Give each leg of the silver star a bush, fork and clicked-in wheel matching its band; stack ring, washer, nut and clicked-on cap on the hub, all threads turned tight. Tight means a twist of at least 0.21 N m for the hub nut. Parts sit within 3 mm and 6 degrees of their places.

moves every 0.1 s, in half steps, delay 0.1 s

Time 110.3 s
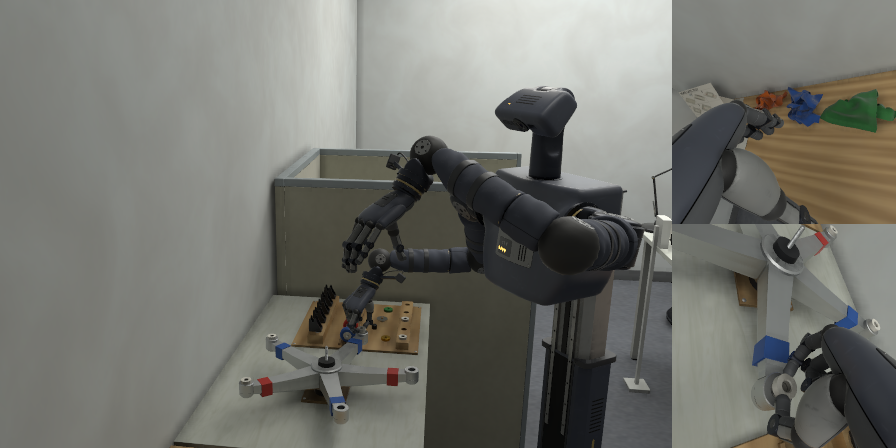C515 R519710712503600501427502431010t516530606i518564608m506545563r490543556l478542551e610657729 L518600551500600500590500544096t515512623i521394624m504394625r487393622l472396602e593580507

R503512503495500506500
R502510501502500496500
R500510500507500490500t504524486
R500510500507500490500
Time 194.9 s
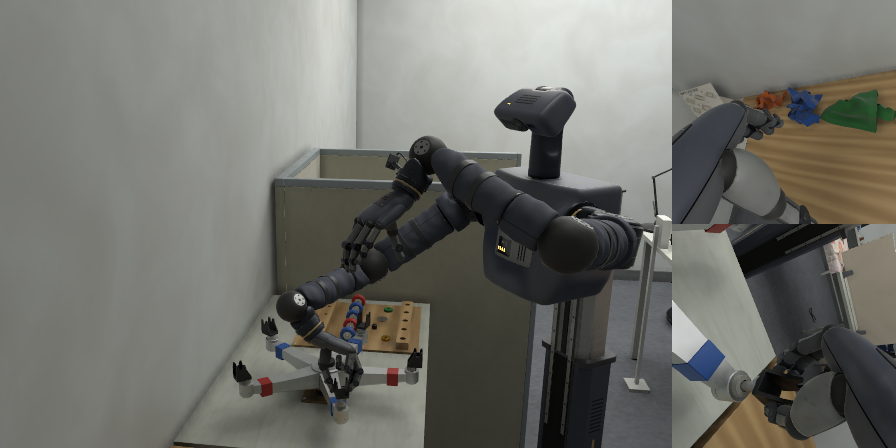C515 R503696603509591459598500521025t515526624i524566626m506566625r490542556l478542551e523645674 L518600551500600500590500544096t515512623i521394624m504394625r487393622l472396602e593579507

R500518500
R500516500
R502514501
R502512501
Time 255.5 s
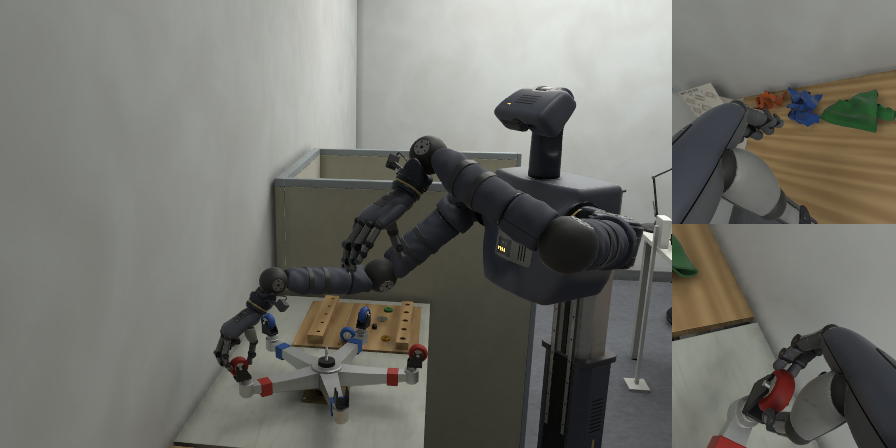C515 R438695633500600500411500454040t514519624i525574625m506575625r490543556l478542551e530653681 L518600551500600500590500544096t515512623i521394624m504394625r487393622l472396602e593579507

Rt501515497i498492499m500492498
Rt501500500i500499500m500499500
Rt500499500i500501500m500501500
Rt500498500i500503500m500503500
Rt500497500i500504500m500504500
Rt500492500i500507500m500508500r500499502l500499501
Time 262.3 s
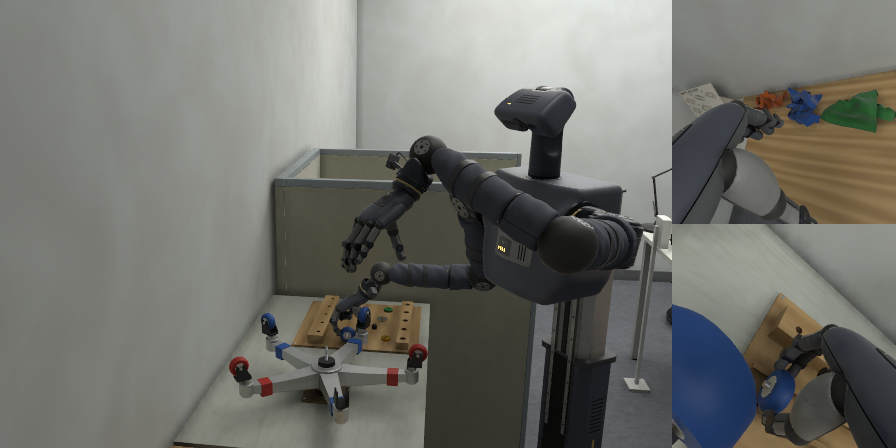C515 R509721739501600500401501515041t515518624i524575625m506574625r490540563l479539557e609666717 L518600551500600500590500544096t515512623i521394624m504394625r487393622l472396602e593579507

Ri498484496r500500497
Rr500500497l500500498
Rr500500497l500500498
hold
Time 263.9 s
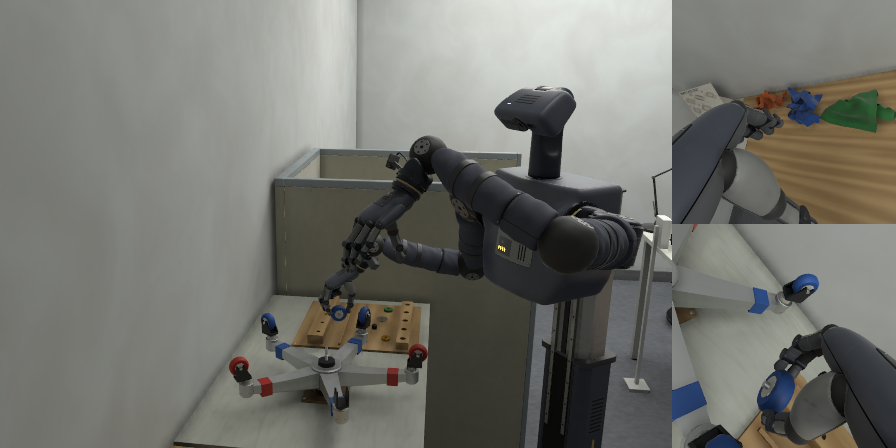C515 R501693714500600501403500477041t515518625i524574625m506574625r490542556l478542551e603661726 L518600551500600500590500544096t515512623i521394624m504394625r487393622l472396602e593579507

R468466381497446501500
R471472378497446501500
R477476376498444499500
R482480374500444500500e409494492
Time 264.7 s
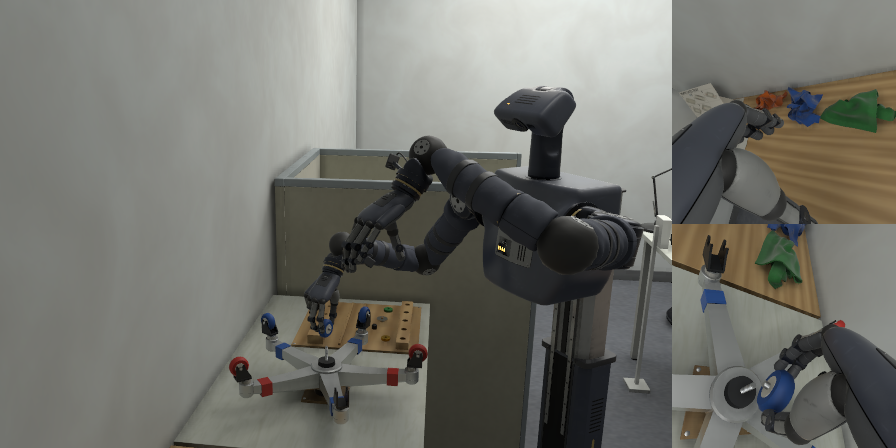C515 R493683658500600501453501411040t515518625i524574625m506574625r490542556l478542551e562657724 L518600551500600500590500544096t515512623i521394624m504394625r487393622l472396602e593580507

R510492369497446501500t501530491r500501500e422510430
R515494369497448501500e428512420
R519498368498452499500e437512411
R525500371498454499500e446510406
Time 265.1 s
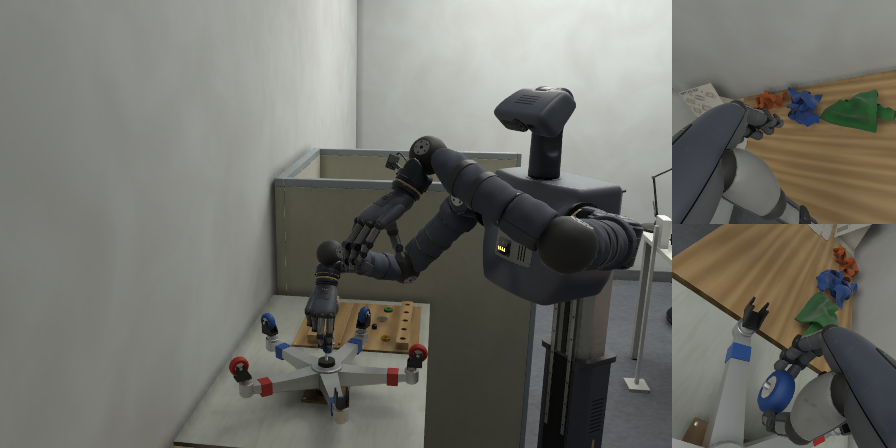C515 R495682634500600501486501401040t514518624i524574625m506574625r490543556l478542551e550659713 L518600551500600500590500544096t515512623i521394624m504394625r487393622l472396602e593580507

R528502374497458501500e455508403
R527504385497468501500
R524506401500480500500
R519508428500490500500
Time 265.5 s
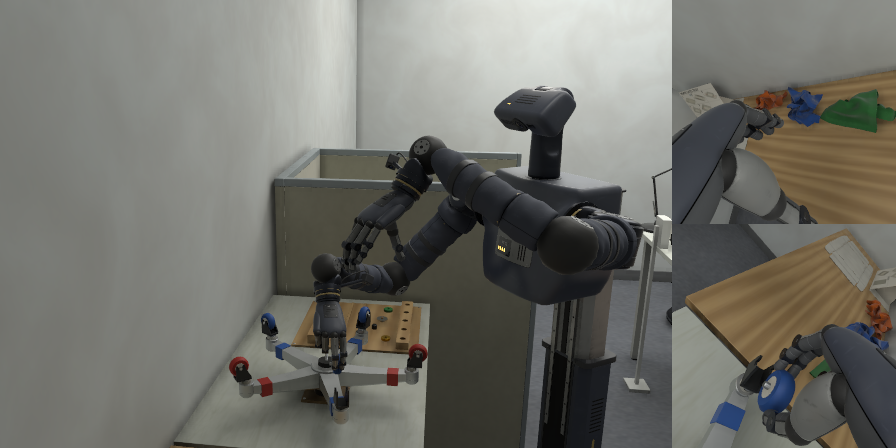C515 R501682609500600500513500401040t514518624i524574625m506574625r490543556l478542551e540660693 L518600551500600500590500544096t515512623i521394624m504394625r487393622l472396602e593579507

R513510451
R508508477
R502502495
hold
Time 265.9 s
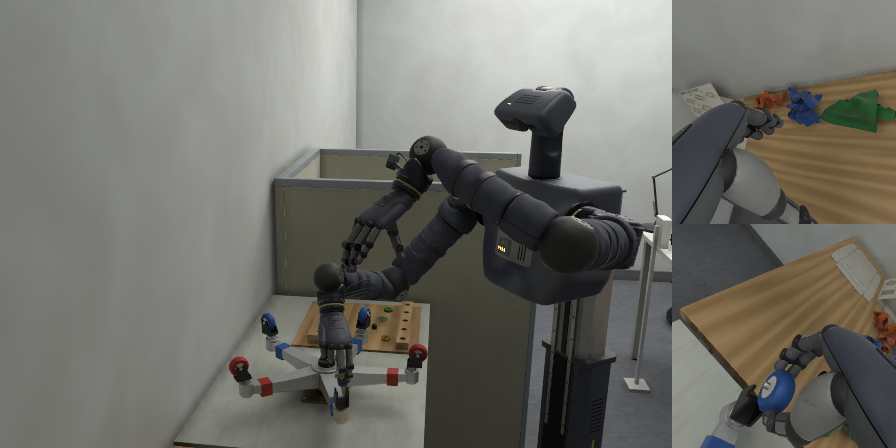C515 R503684600500600501516501401040t514518624i524574625m506574625r490543556l478542551e539661684 L518600551500600500590500544096t515512623i521394624m504394625r487393622l472396602e593579507

hold
R499514502498496499500
R498530504500494500500
R498536504500496500500
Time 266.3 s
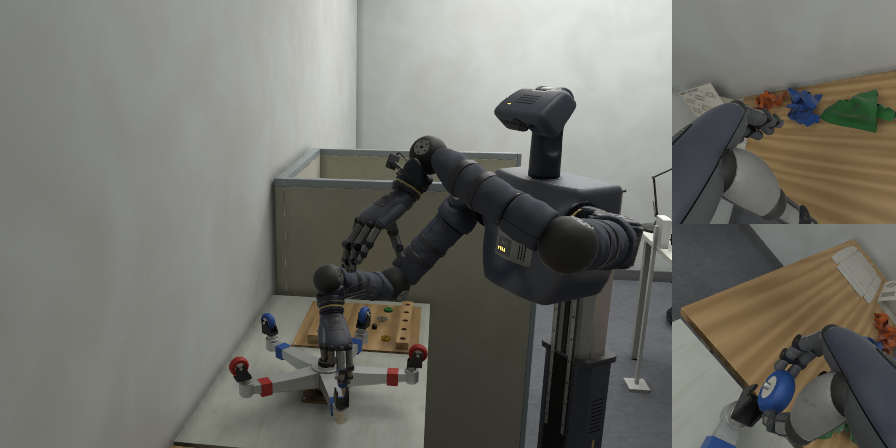C515 R503687600500600500518500402040t514518624i524574625m506574625r490543556l478542551e540662684 L518600551500600500590500544096t515512623i521394624m504394625r487393622l472396602e593579507

R499530502t504530491i498484496m501485495
R502526501
R503520499
R500516500500502500500
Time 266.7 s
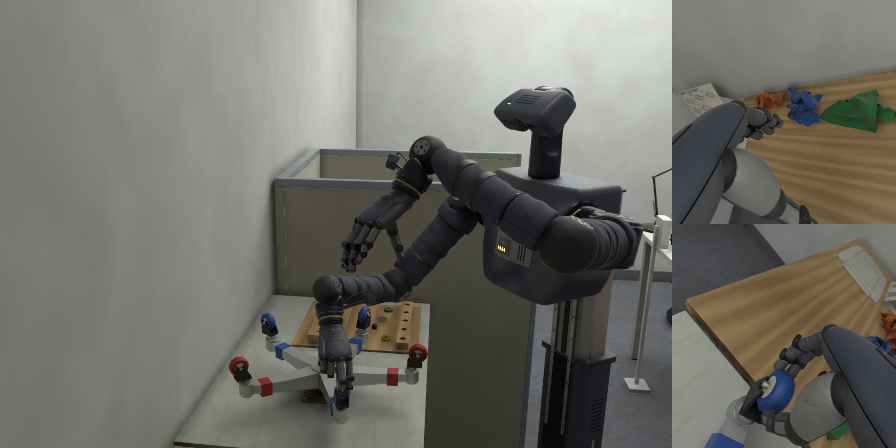C515 R503693600500600500519500402041t515518624i524574625m507574625r490543556l478542551e541663685 L518600551500600500590500544096t515512623i521394624m504394625r487393622l472396602e593579507

R500514500500504500500
R501514503
R501516503
R500518504
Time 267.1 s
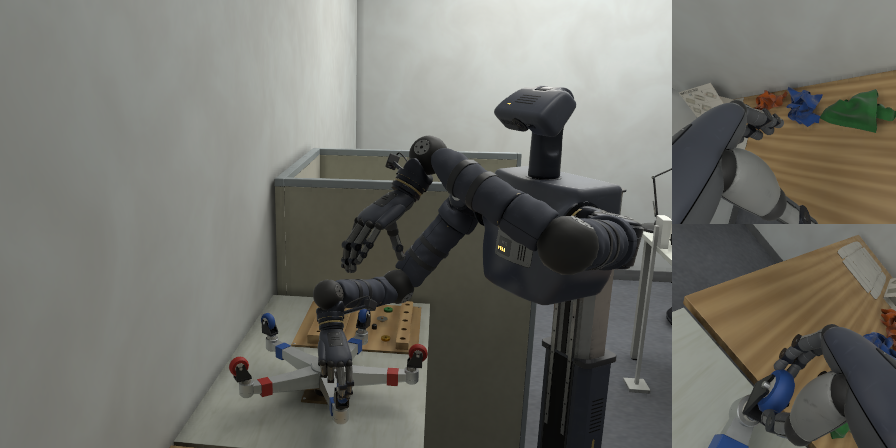C515 R503695600500600499517499401041t515518624i524574625m507574625r490543556l478542551e542663685 L518600551500600500590500544096t515512623i521394624m504394625r487393622l472396602e593579507

R500524504
R499530506
R499534506
R499536508
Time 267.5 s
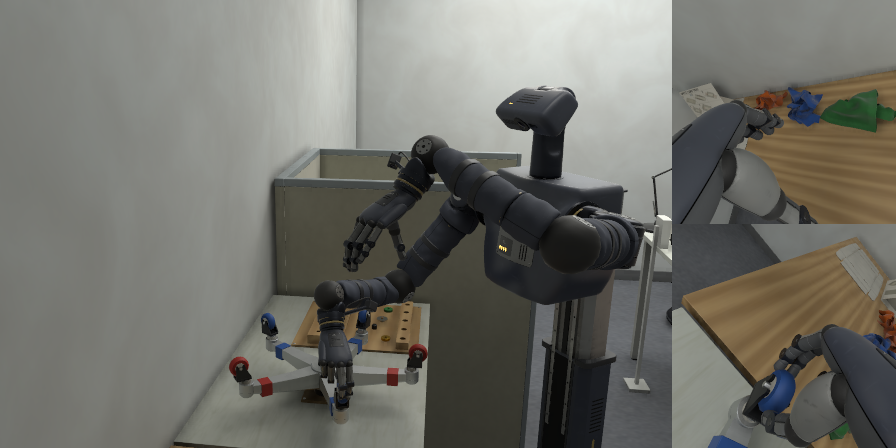C515 R503696600499600498517498401041t515518624i524573625m506573624r490543556l478542551e543664685 L519600551500600500590500544096t515512623i521394624m504394625r487393622l472396602e593579507

R499540508
hold
R500542509
hold
R499540508
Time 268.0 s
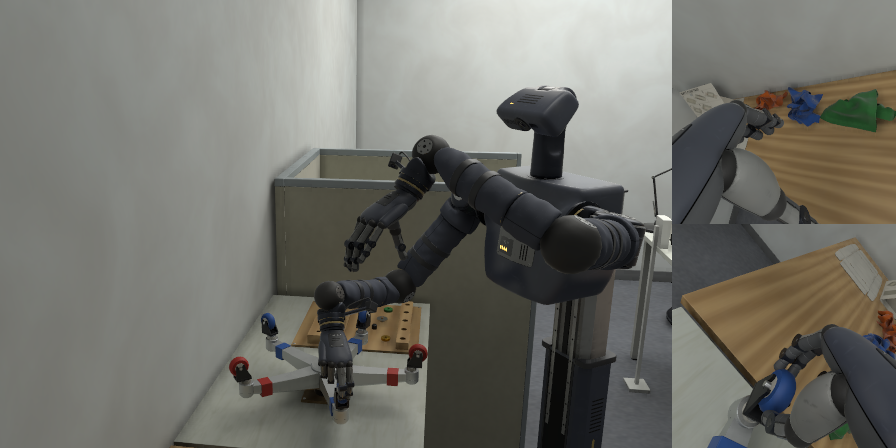C515 R503696600499600498517498401041t515518624i524573625m506573624r490543556l478542551e543664685 L519599551500600500590500544096t515512623i521394624m504394625r487393622l472396602e593580507

R499532508505500498500
R499522506
R500514504
R500504504
R500496504
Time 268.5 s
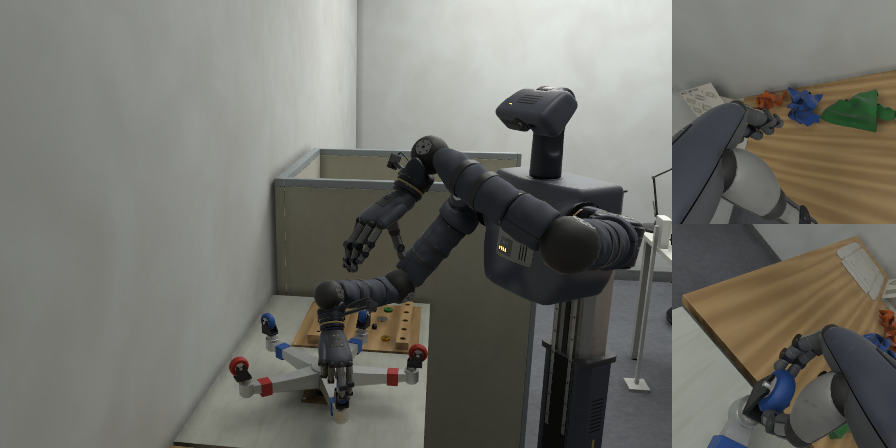C515 R503695600499600499517499401041t515518624i524573625m506573624r490543556l478542551e542664685 L518600551500600500590500544096t515512623i521394624m504394625r487393622l472396602e593580507

R501490503
R501484503
R501480503
hold
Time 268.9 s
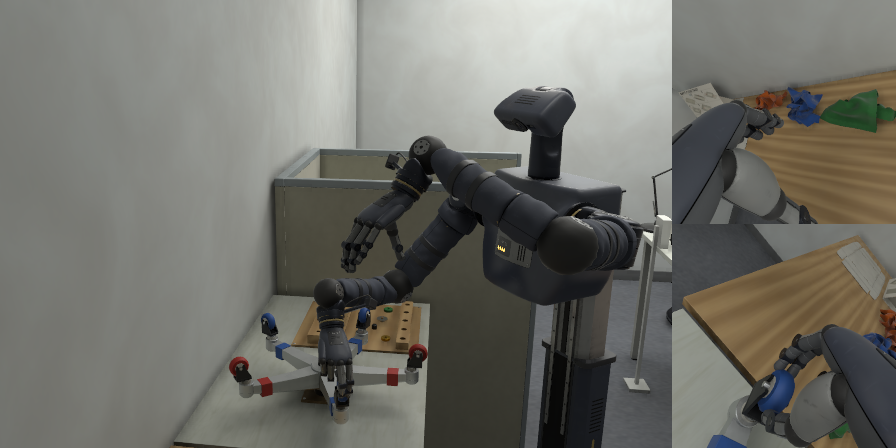C515 R503693600500600500517500401041t515518624i524574625m507574625r490543556l478542551e542663685 L518600551500600500590500544096t515512623i521394624m504394625r487393622l472396602e593579507

hold
hold
R499504502
R498512504
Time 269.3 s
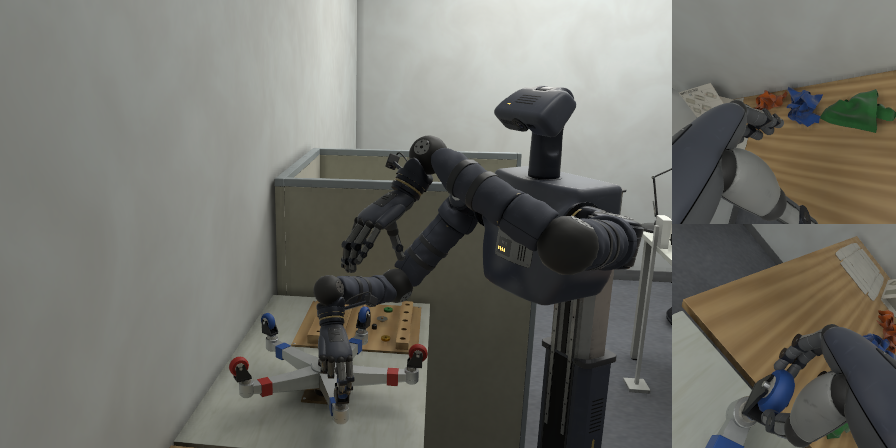C515 R503692600500600499517499401041t515518624i524574625m507574625r490543556l478542551e542663685 L518600551500600500590500544096t515512623i521394624m504394625r487393622l472396602e593579507

R500516504
R500516504
hold
R501502503
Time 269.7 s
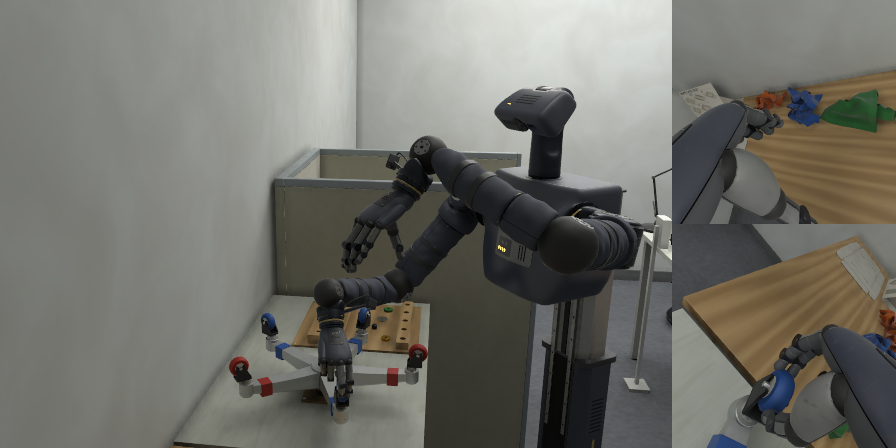C515 R503695600500600499517499401041t515518624i524574625m507574625r490543556l478542551e542663685 L518600551500600500590500544096t515512623i521394624m504394625r487393622l472396602e593579507

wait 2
Rt501516497i499492499m500492498
Rt499500500i500499500m500499500
Rt500499500i500501500m500501500
Rt500498500i500503500m500503500
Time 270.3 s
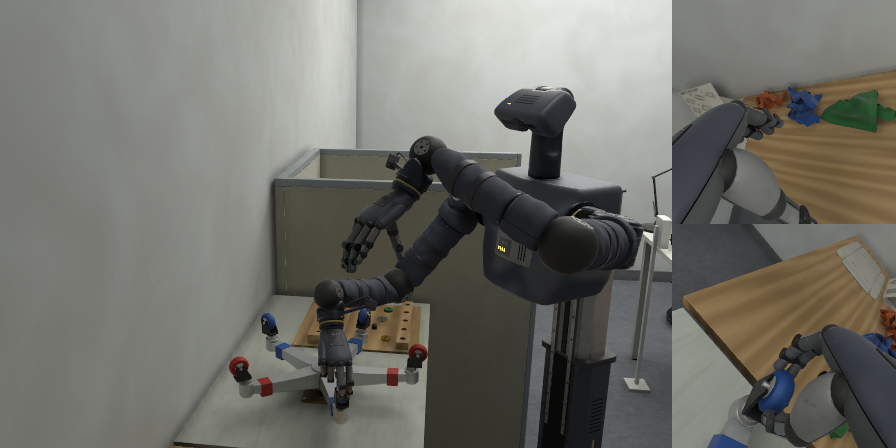C515 R503695600500600499517499401042t515517624i525574625m506574625r490543556l478542551e542663685 L518600551500600500590500544096t515512623i521394624m504394625r487393622l472396602e593579507

Rt501497500i500504500m500504500
Rt500492500i499508500m500508500r500499502l500499501
Rt500491500i499511500m500511500r500500504l501497503
R500500500t500494500i499507500m500507500r500499504l500499504
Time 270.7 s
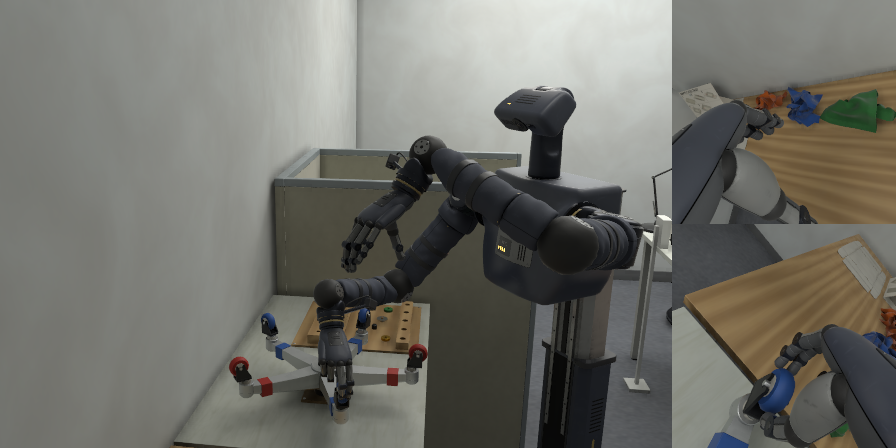C515 R503695601500600500517500401056t515511624i524582625m506582625r490542557l478541551e542663685 L518600551500600500590500544096t515512623i521394624m504394625r487393622l472396602e593579507

Ri500502500m500502500l500499503
Rr500497504l501499506
R500494500r500498504
R500482500t500501500r500499505
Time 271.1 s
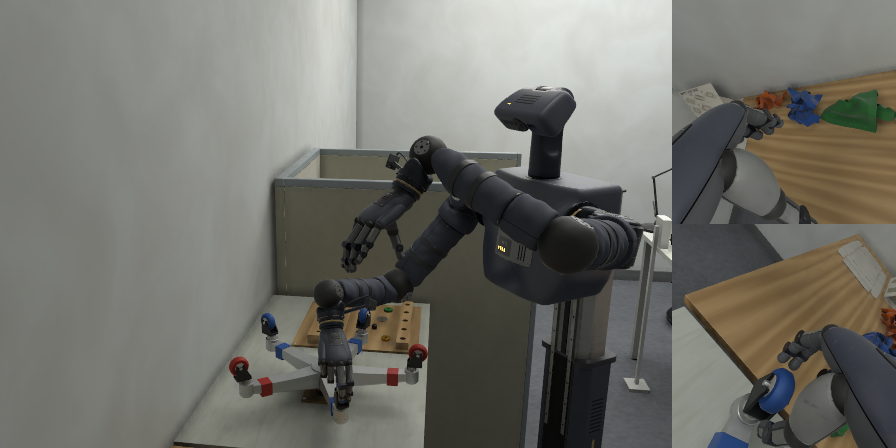C515 R503695601500600500517500401064t515507624i524586625m506586625r490541561l478539556e542663685 L518600551500600500590500544096t515512623i521394624m504394625r487393622l472396602e593579507

R500468500t500506500i500492500m500492500
R500460500i500490500m500490500
R503448508t500506500i500495500m500495500
R509438519t500505500i500496500m500496500e491492509
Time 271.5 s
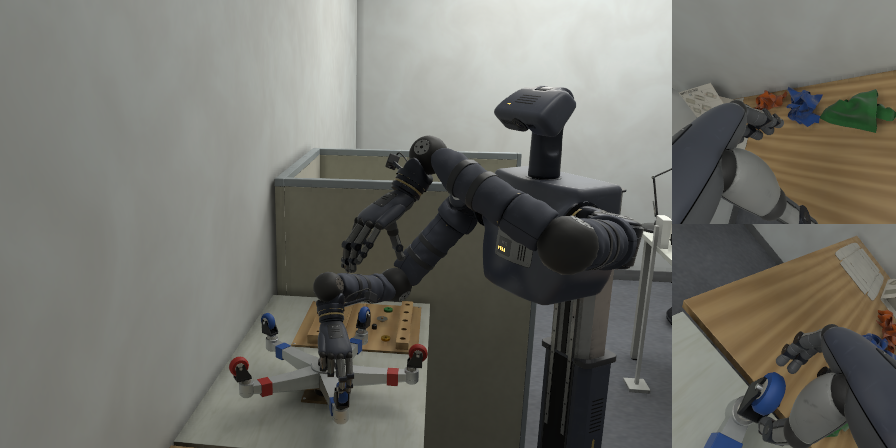C515 R503689601500600500517500401053t515511624i524580625m506580625r490540566l479539559e540662685 L518600551500600500590500544096t515512623i521394624m504394625r487393622l472396602e593579507

R522438545
R537448578t500500501i500499500m500500501
R548464603t501507499i499496499m500497499r500500499l500500499
R553480616t500502500i500499500m500499500r499500500l500501500
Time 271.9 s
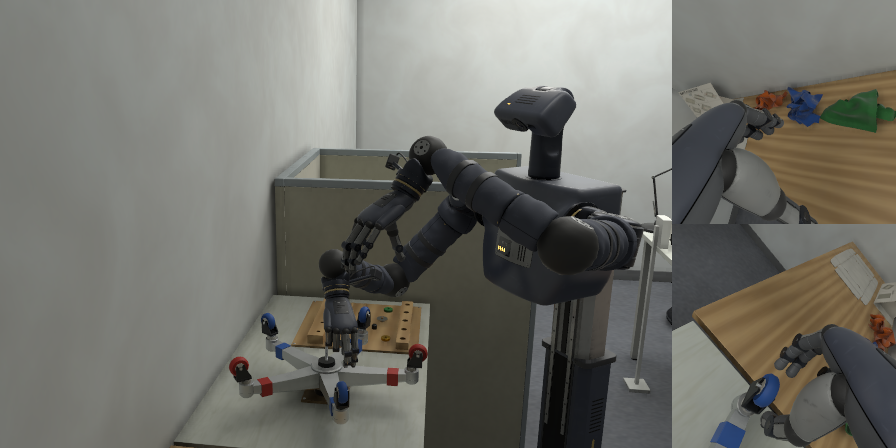C515 R509676613499600500517500401046t515515624i524576625m506577626r490540566l479539559e543660698 L518600551500600500590500544096t515512623i521394624m504394625r487393622l472396602e593580507

R554494618t501509499i500495500m500495499r500500499l500500499
R554502620501500498500t500499501i500502501m500501501r500500501l500500501e576482615
R554508620i500502500e588474612
R551514621e600464606
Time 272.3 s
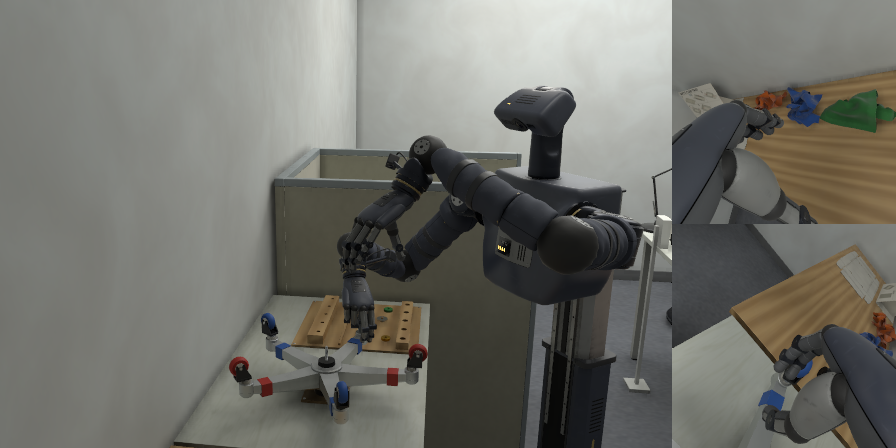C515 R518674635499600499516500401037t516522624i524573625m506574625r490540566l479539559e553658717 L518600551500600500590500544096t515512623i521394624m504394625r487393622l472396602e593580507

R549518621501510498500m500501500e623482577
R546520622501526498500e652502546
R544524623501540498500e669504523
R540524621503550499500e672494507
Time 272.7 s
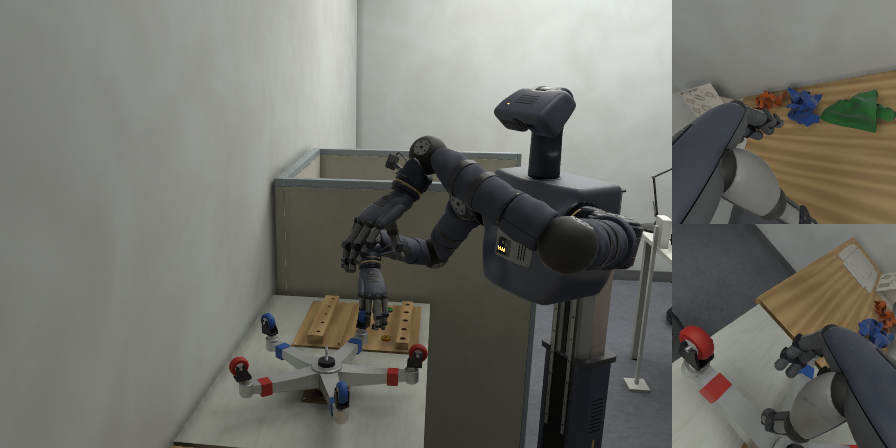C515 R529677660500600499508499400042t515518625i524576625m506576626r490540567l479539560e579654734 L518600551500600500590500544096t515512623i521394624m504394625r487393622l472396602e593580507

R536526621503558499500e666490486
R534528620503564499500
R532530619503566499500
R528530618503568499500
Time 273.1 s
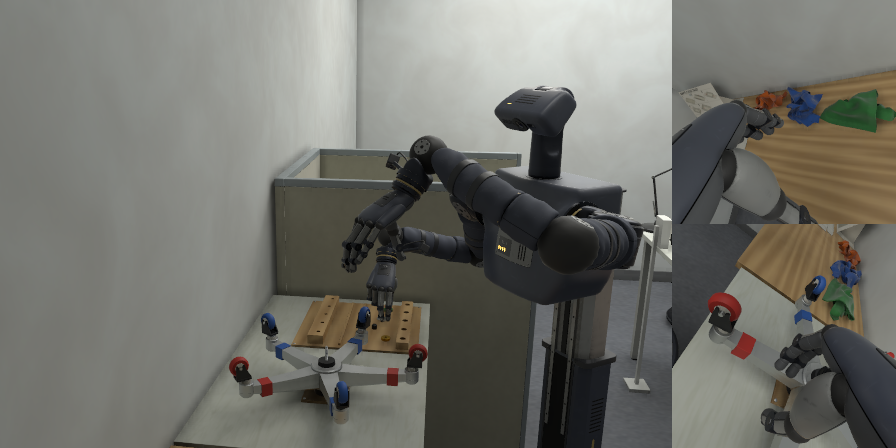C515 R536682685500600499468499405043t515518625i524576625m506576626r490540567l479539560e613653732 L518600551500600500590500544096t515512623i521394624m504394625r487393622l472396602e593579507

R525530616503568499500
R523532615502570501500
R521532615502570501500
R519532614501570498500
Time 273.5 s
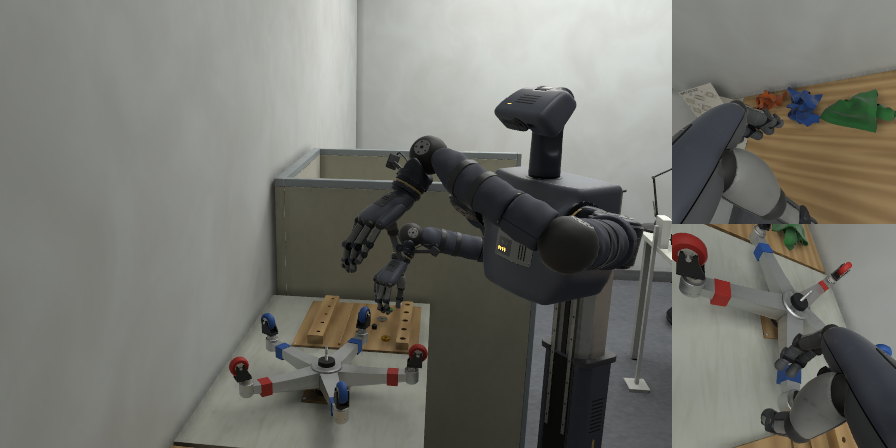C515 R541688709500600499427499431043t515518625i524576625m506576626r490540567l479539560e634650720 L518600551500600500590500544096t515512623i521394624m504394625r487393622l472396602e593579507

R516532612501570498500e520518454
R514534611502572501500e509520460
R511534612502572501500e504514476
R511534612503570499500e492516483
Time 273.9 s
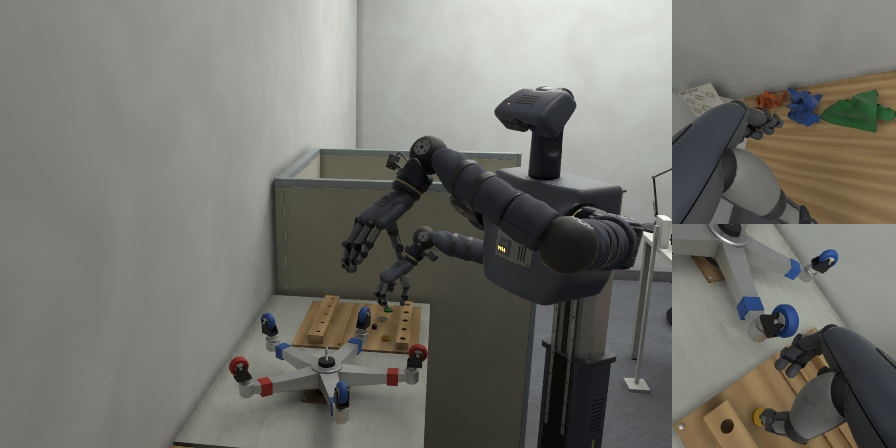C515 R544694733500600499403500476043t515518625i524576625m506576626r490540567l479539560e639653711 L518600551500600500590500544096t515512623i521394624m504394625r487393622l472396602e593580507

R509534613501568498500
R506536614500568500500
R504538618502568501500
R504540618503566499500
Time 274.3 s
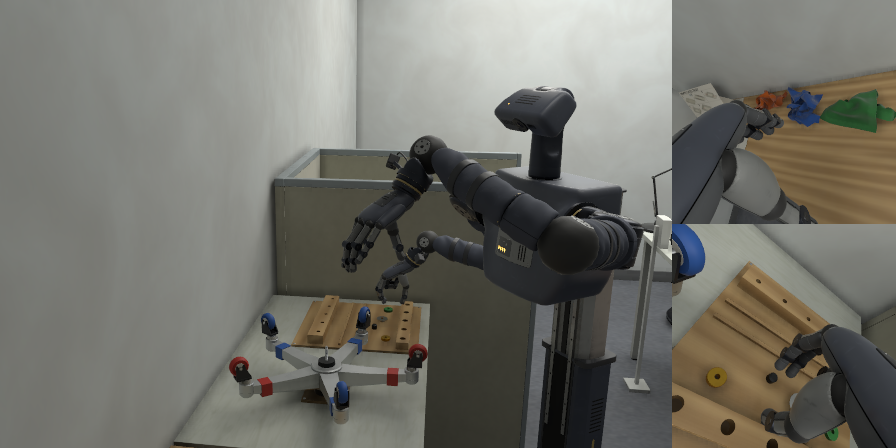C515 R546701756500600499403500525043t515518625i524576625m506576626r490540567l479539560e636657709 L518600551500600500590500544096t515512623i521394624m504394625r487393622l472396602e593580507

R503542620503564499500
R501542621503560499500
R501542615501552498500
R500540603501540498500
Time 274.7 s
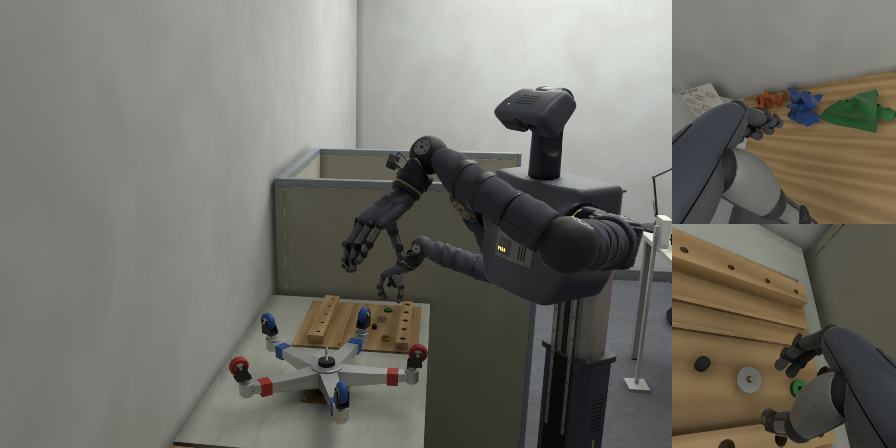C515 R546710785500600499427500569043t515518625i524576625m506576626r490540567l479539560e619664714 L518600551500600500590500544096t515512623i521394624m504394625r487393622l472396602e593580507

R500536583502526501500
R501530557502512501500
R502522534
hold
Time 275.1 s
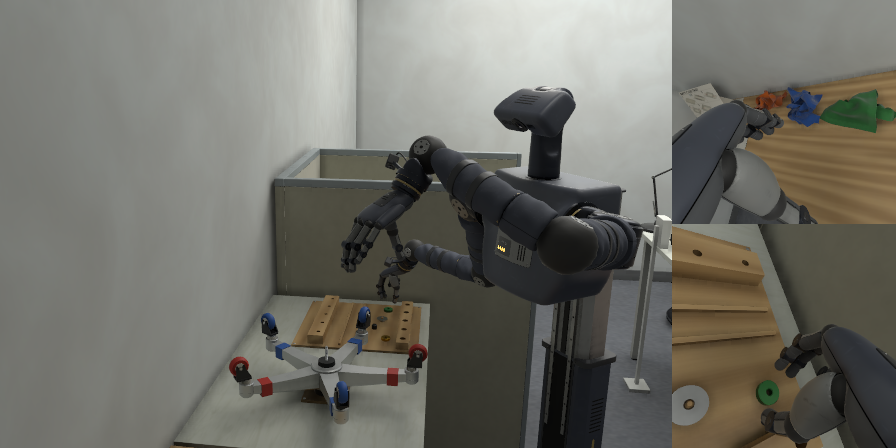C515 R546716799499600499439500579043t515518625i524576625m506576626r490540567l479539560e612664719 L518600551500600500590500544096t515512623i521394624m504394625r487393622l472396602e593580507

hold
hold
R500502500
hold
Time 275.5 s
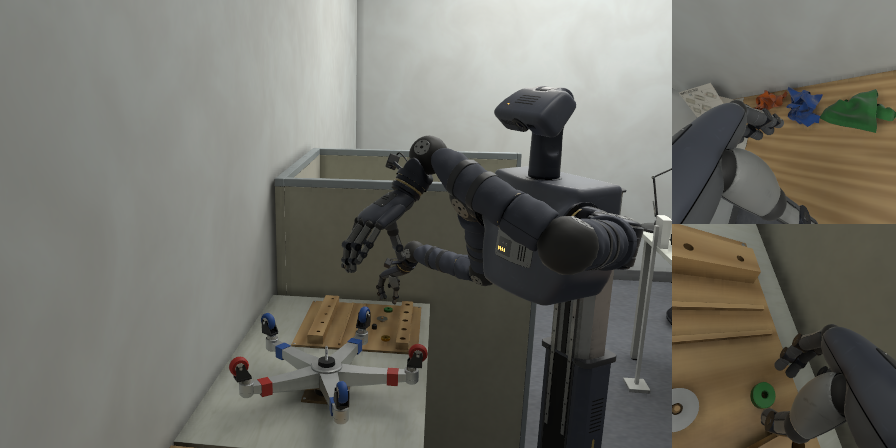C515 R546717801500600500439500579043t515518625i524576625m506576626r490540567l479539560e611663720 L518600551500600500590500544096t515512623i521394624m504394625r487393622l472396602e593580507

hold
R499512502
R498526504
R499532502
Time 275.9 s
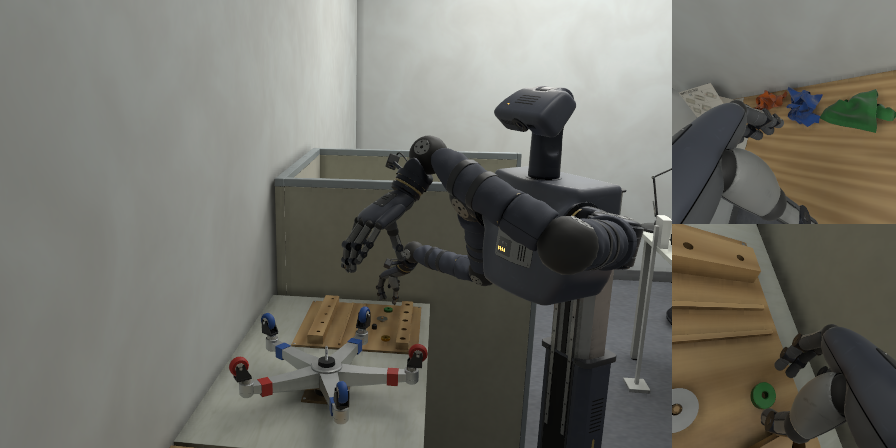C515 R546719801500600500439500579043t515518625i524576625m506576626r490540567l479539560e610664720 L518600551500600500590500544096t515512623i521394624m504394625r487393622l472396602e593580507

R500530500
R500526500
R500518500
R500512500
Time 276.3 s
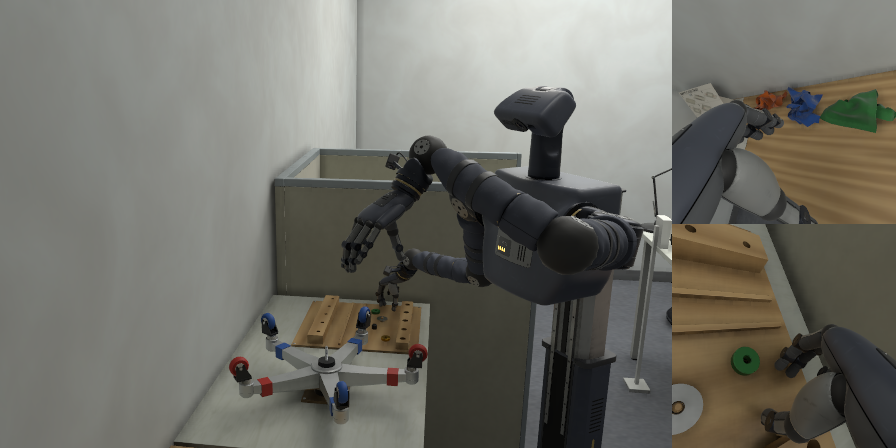C515 R546725802500600500439500579043t515518625i524576625m506576626r490540567l479539560e608664720 L518600551500600500590500544096t515512623i521394624m504394625r487393622l472396602e593580507

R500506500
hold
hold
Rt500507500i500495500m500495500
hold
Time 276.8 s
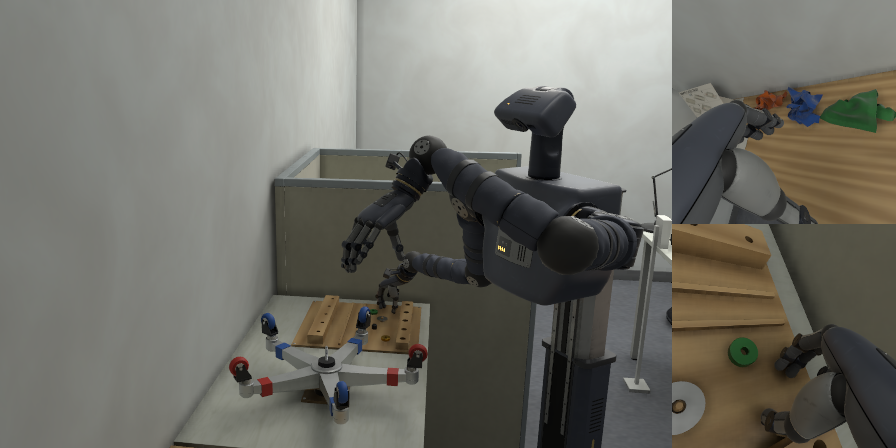C515 R546726802500600500439500579042t515518625i524576625m506576626r490540567l479539560e608664720 L518600551500600500590500544096t515512623i521394624m504394625r487393622l472396602e593580507

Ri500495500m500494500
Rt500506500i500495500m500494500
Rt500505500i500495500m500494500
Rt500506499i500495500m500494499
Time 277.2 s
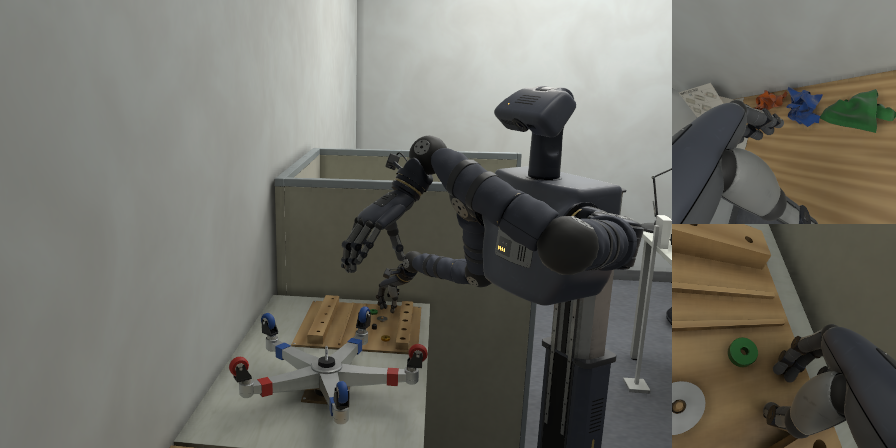C515 R546726802500600500439500579029t515526625i524570625m506569626r490540567l479539560e608664720 L518600551500600500590500544096t515512623i521394624m504394625r487393622l472396602e593580507

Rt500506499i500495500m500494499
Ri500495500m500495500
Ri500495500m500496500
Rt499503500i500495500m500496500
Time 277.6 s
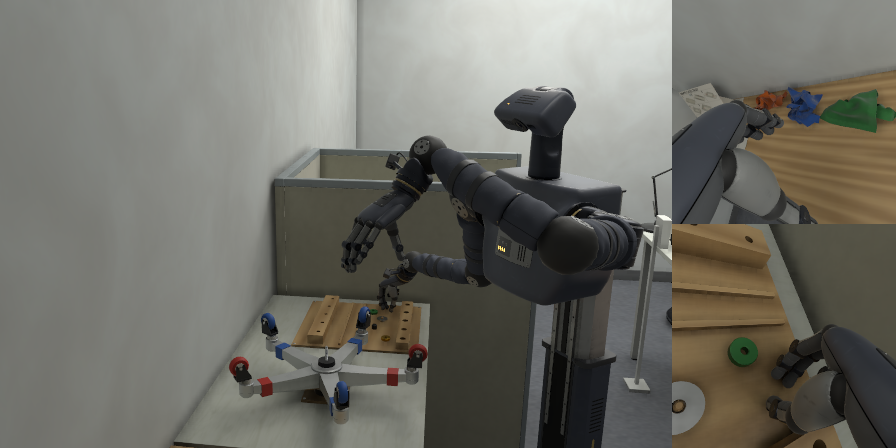C515 R546726802500600500439500579015t516532624i524563625m506561625r490540567l479539560e608664720 L518600551500600500590500544096t515512623i521394624m504394625r487393622l472396602e593580507

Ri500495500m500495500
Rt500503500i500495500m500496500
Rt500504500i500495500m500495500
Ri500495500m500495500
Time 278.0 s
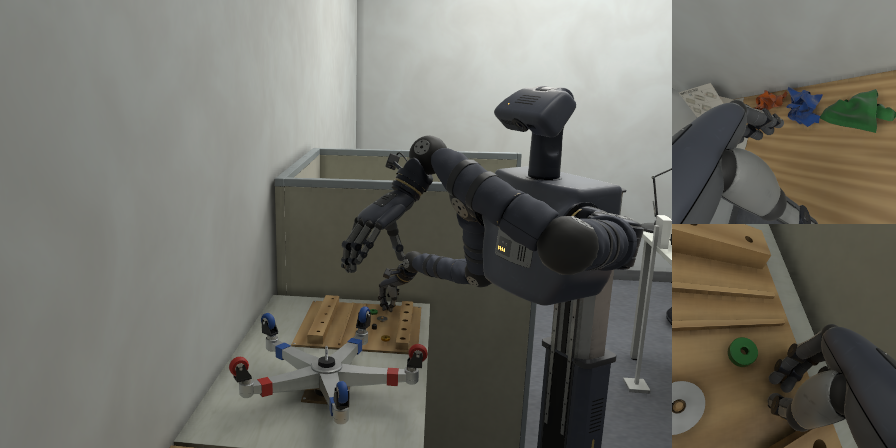C515 R546726802500600500439500579005t515536624i524556626m506556625r490540567l479539560e608664720 L518600551500600500590500544096t515512623i521394624m504394625r487393622l472396602e593580507

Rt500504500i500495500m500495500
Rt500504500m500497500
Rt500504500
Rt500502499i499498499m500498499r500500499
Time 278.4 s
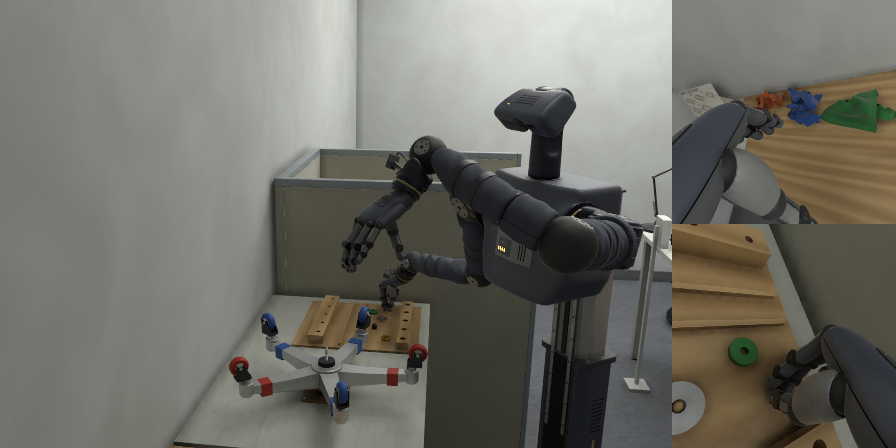C515 R546726802500600500439500579000t515540624i524551626m506551625r490540567l479539560e608664720 L518600551500600500590500544096t515512623i521394624m504394625r487393622l472396602e593580507

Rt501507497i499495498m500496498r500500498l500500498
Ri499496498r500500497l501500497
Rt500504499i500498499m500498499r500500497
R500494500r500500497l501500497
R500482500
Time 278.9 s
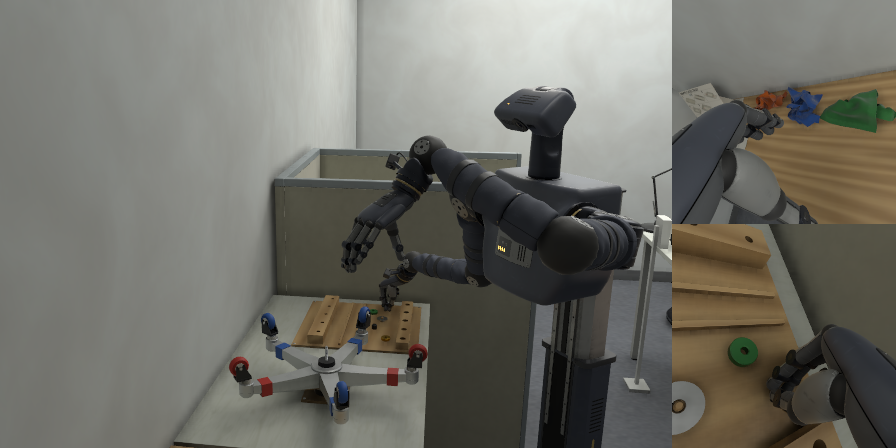C515 R546726802500600500439500579000t515541624i524550625m507550625r490540563l479539557e608664720 L518600551500600500590500544096t515512623i521394624m504394625r487393622l472396602e593580507

R500464500500510500500t500501500i499501501m500501500e500504491
R496446498500524500500t500491501i501510502m500511501r500500501l500500501e492512483
R482440492500542500500t500481500i501519501m501520500r500500502l500500503
R464444486501560498500t500478500i500521500m499523500l500500503
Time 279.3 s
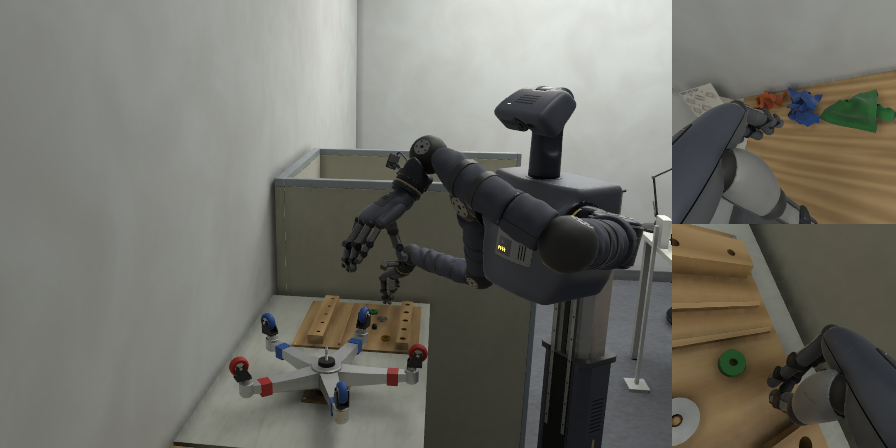C515 R545718801500600500449500586004t515537625i524555627m507556626r490540562l479539556e608665718 L518600551500600500590500544096t515512623i521394624m504394625r487393622l472396602e593579507

R450464484501568498500r500500502
R444494484500566500500i499510498m499507500r500500502l500500502
R452520485500552500500
R470534489501534498500
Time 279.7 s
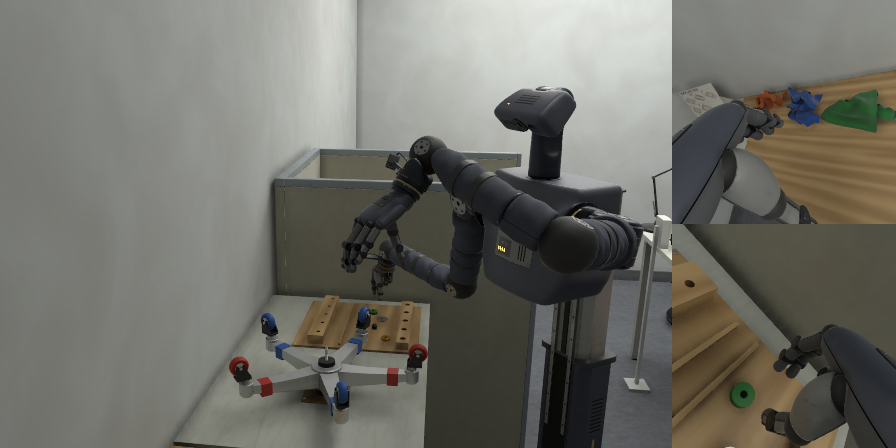C515 R534714798499600500496500600043t515518624i524575625m506576625r490540565l479539560e588671711 L518600551500600500590500544096t515512623i521394624m504394625r487393622l472396602e593580507

R485528495501518498500
R495514498
hold
hold
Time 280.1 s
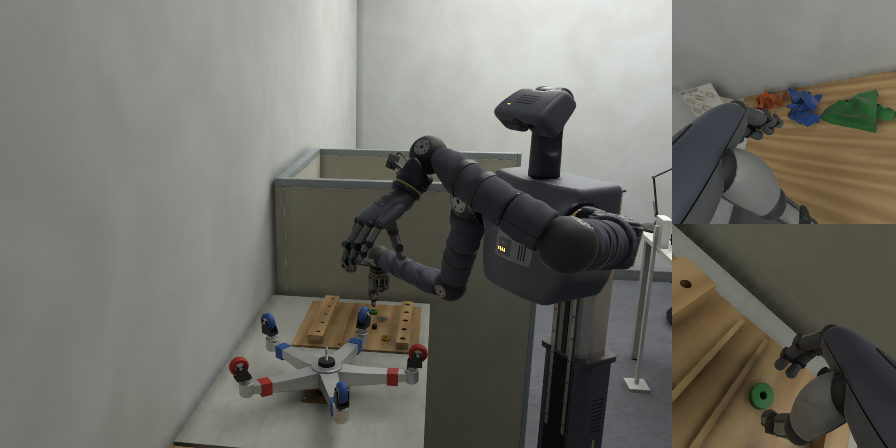C515 R533717797500600500505500600043t515517624i524576625m506576625r490540566l479539560e584672710 L518600551500600500590500544096t515512623i521394624m504394625r487393622l472396602e593579507

hold
R500514500
R500526500
R500532500
R499530502
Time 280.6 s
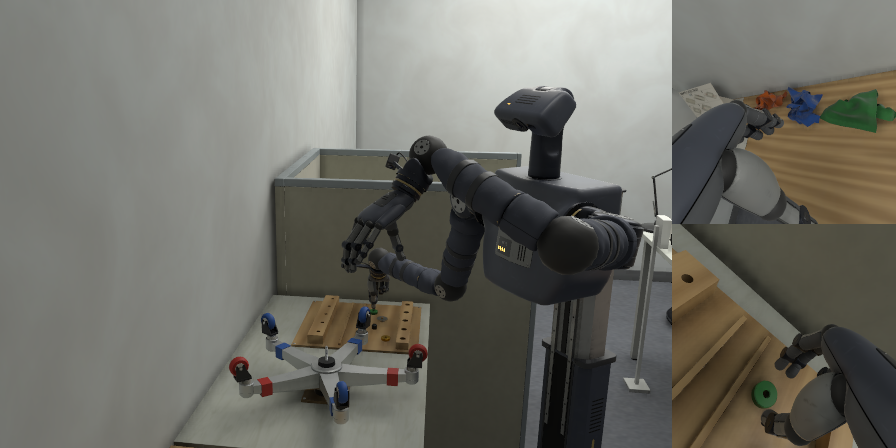C515 R533721797500600500504500600043t515517624i524576625m506576625r490540566l479539560e584672710 L518600551500600500590500544096t515512623i521394624m504394625r487393622l472396602e593580507

R500526500
R500518500
R501512498
R500506500
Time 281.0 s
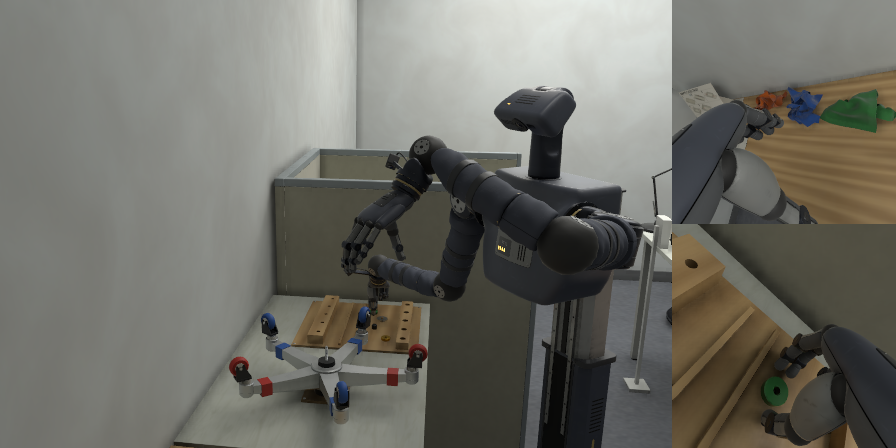C515 R532726797500600500504500600043t515517624i524576625m506576625r490540566l479539560e583672710 L518600551500600500590500544096t515512623i521394624m504394625r487393622l472396602e593580507

hold
hold
Rt500505500i500496500m500496500
Rt500506500i500495500m500495500
Rm500495500
